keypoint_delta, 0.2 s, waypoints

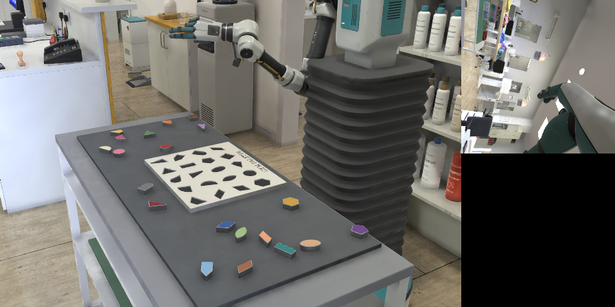R -160 321 1706, -78 21 59, -63 -33 -70, 96, tips 15 -12 123, 23 106 124, 6 106 125, -10 40 66, -21 39 60. Base. Camera 1426, 0 41 91, 100 0 0

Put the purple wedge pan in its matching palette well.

R489513495530575467511568491t500500500i499500500m499500500r500500500l500500500 B500500500
